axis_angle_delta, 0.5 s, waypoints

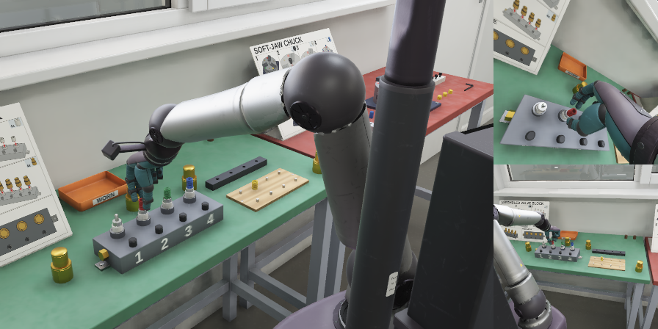R 505 243 98, 3 2 -100, 100 3 3, 26, tips 15 26 124, 24 68 126, 6 68 126, -10 42 62, -22 40 57. Base. Camera -397 541 644, 77 -47 -44, -51 -86 2

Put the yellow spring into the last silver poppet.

position: 0.3 -1.9 2.2; gripper: 2.6; thumb: 0.0 0.0 0.0; index: 0.0 0.0 0.0; middle: 0.0 0.1 0.0; ring: -0.1 -0.1 0.3; little: 0.0 0.0 0.2
base: 0.0 0.0 0.0
